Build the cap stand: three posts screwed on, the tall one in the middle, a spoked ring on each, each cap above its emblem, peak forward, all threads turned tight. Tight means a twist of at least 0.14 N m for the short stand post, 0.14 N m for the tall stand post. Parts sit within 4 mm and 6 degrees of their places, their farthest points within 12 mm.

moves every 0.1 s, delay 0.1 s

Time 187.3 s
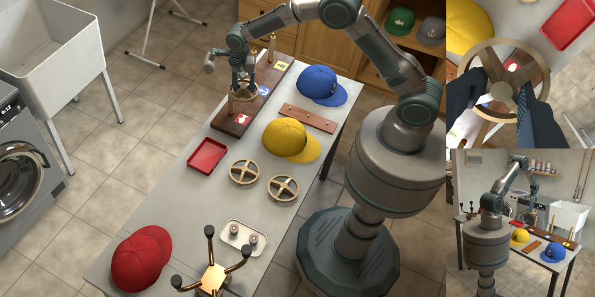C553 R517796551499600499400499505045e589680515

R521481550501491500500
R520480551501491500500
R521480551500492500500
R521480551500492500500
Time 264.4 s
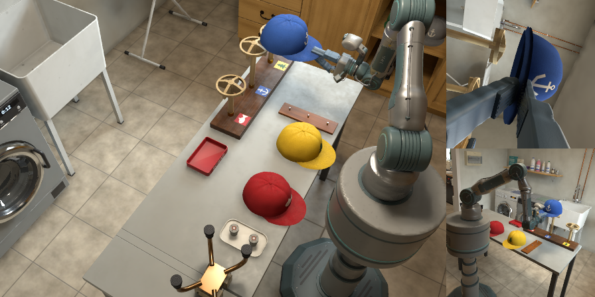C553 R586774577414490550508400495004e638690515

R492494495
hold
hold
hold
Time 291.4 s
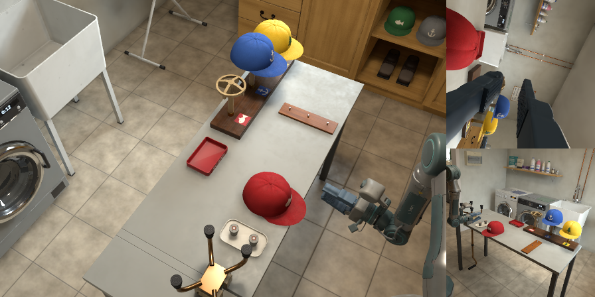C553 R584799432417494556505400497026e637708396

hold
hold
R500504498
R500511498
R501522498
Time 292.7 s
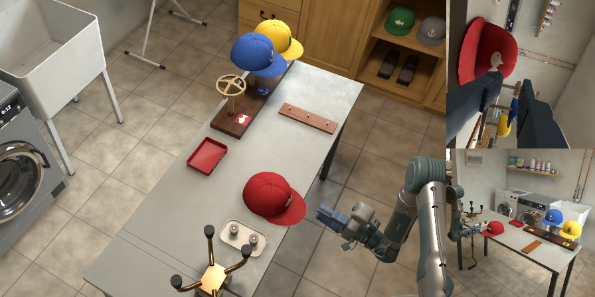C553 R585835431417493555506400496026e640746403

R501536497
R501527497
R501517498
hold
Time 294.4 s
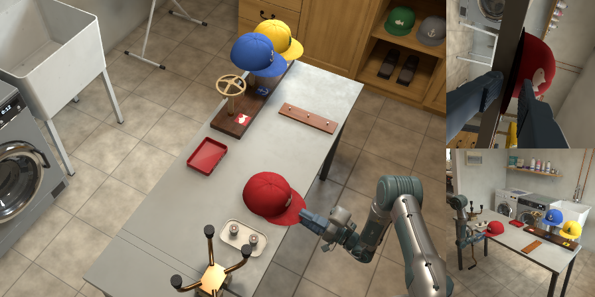C553 R571854441416494554505400497026e625764403

R494503503
R498502501
hold
R499500500
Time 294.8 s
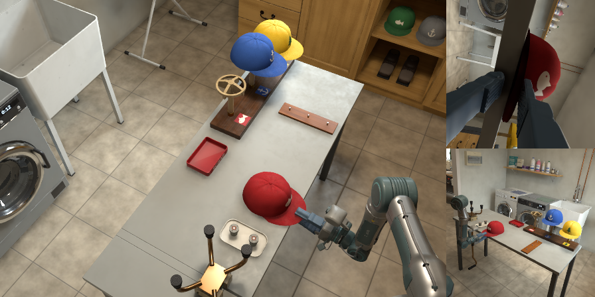C553 R569855442416494555505400497024e623765403

R499499500500500500476
hold
hold
hold
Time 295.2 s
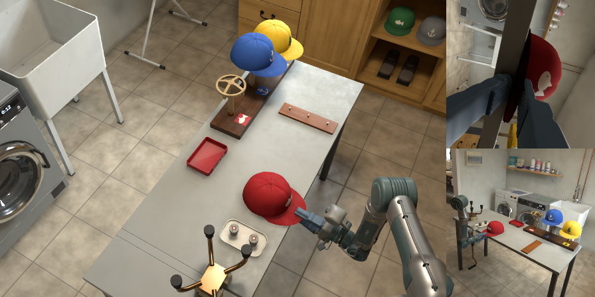C553 R569856442416494554505400497005e623765403

hold
hold
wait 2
R500495498
R500491498
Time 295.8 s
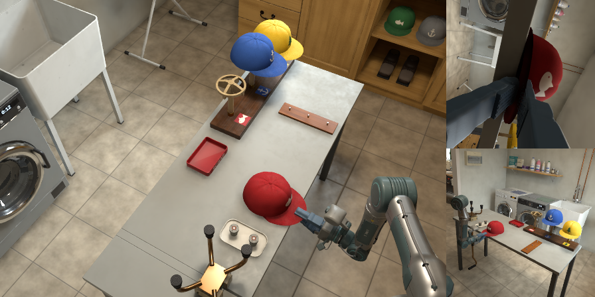C553 R569855442416495555505400497005e623764403

R500484499
R500476499
R500466500
R499459501
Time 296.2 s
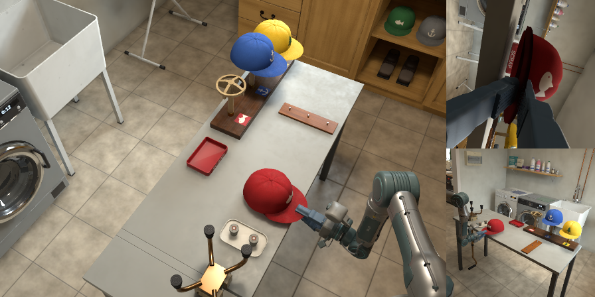C553 R569846442417495555504400497004e623756405

R496455507
R493455513
R489458523502499501500
R485462530502499502500
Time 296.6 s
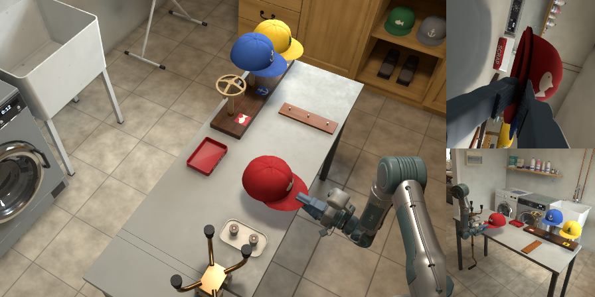C553 R567829448416495554504400497004e621739405

R482464535502499502500
R482465536
R482465537502499501500
R482465537
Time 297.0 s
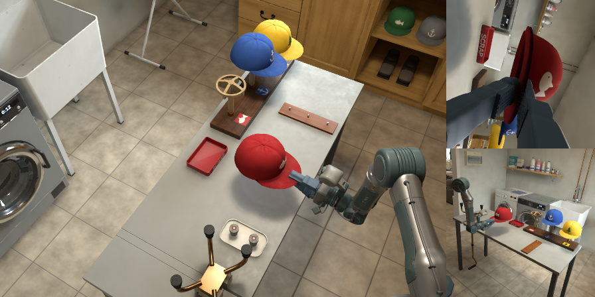C553 R559815463415492553506400495004e615729403

R482465537
R482465536501500501500
R482466536
R482466537502499502500
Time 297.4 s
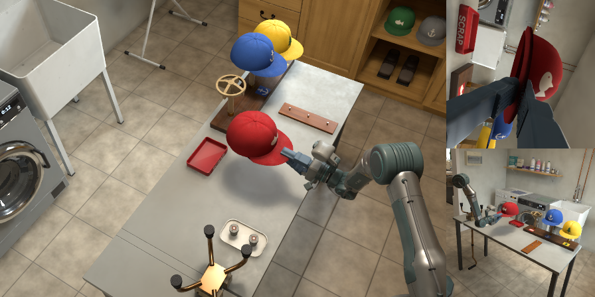C553 R552802479415491552507400494004e611723402

R483468534
R486473530
R490479521
R494486513501500501500
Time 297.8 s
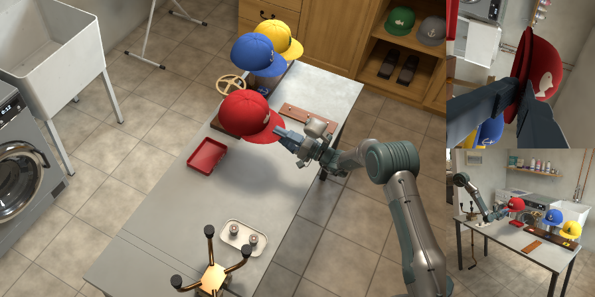C553 R546791492414490551508401494004e608722401

R498492505
hold
hold
hold
hold
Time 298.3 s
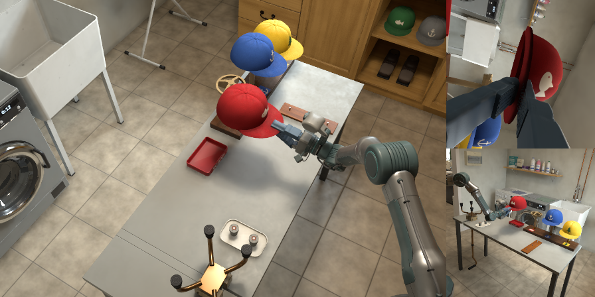C553 R545789494415489551509401493004e608722401

B506496500
B516488500
R499500501 B528479500
B538472500
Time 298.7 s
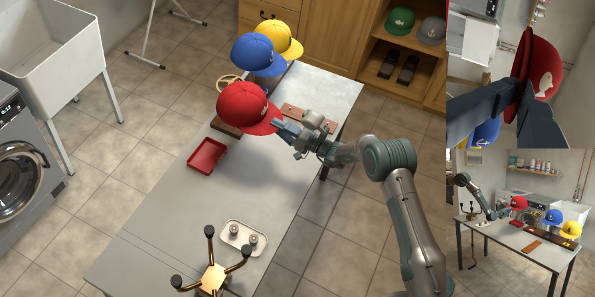C553 R544789501415489551509401493004e606723409

B545466500
B550462500
B551461500
B549463500
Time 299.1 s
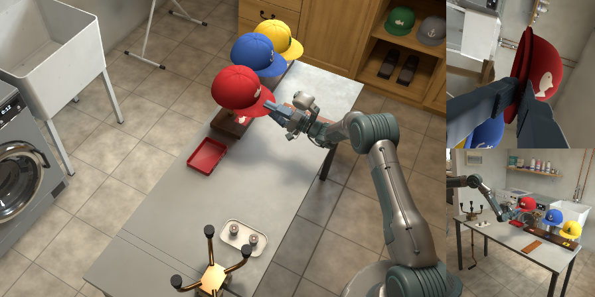C553 R539789525415489551509401493004e601723433

B544467501
B537473501
B528480500
B516488500
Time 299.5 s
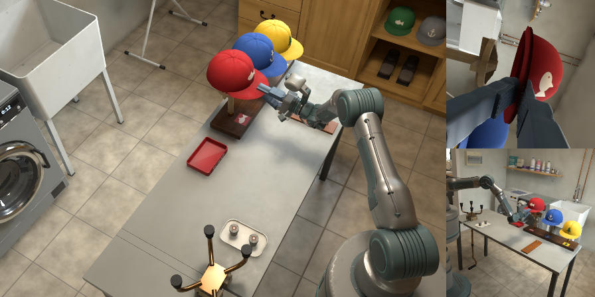C553 R534790545414489551509401493004e597722452

hold
hold
hold
hold
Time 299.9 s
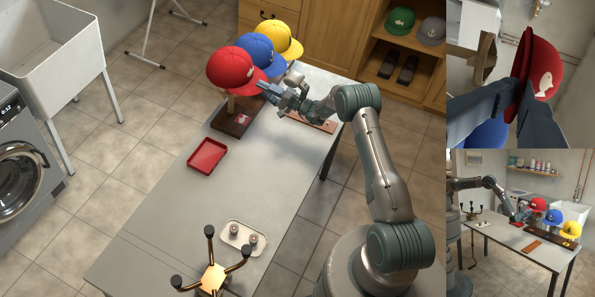C553 R534789545414489551509401493004e597722453

hold
hold
hold
R500504499
R500512500500499500500
